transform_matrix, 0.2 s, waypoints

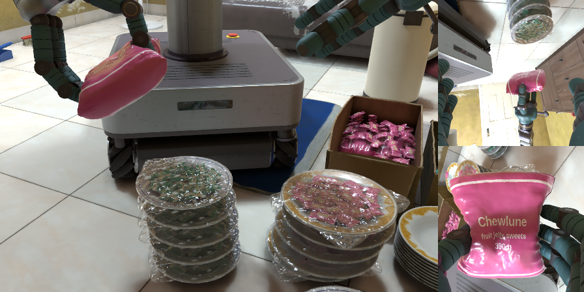R 516 -190 385, 27 51 -82, 7 -86 -51, 103, tips 0 -75 232, 37 62 235, 0 57 234, -37 61 234. L 567 176 452, -19 -75 -64, 92 -36 15, 202, tips 0 121 231, 37 -119 234, 0 -119 234, -37 -119 233. Camera 1294 -87 626, -88 11 -46, 12 99 0
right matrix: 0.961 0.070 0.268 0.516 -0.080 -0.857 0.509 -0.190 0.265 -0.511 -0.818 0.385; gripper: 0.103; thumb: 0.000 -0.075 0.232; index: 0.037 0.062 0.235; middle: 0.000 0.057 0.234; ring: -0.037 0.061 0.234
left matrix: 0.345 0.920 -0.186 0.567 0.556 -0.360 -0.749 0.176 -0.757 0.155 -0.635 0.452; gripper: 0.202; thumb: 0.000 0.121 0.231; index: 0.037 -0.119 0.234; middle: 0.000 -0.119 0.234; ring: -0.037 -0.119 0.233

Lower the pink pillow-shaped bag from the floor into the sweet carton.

right matrix: 0.962 0.063 0.264 0.511 -0.125 -0.763 0.635 -0.150 0.241 -0.644 -0.726 0.425; gripper: 0.088; thumb: 0.000 -0.064 0.232; index: 0.037 0.056 0.234; middle: 0.000 0.050 0.233; ring: -0.037 0.054 0.234
left matrix: 0.270 0.948 -0.169 0.553 0.463 -0.281 -0.840 0.170 -0.844 0.148 -0.515 0.449; thumb: 0.000 0.122 0.231; middle: 0.000 -0.119 0.233
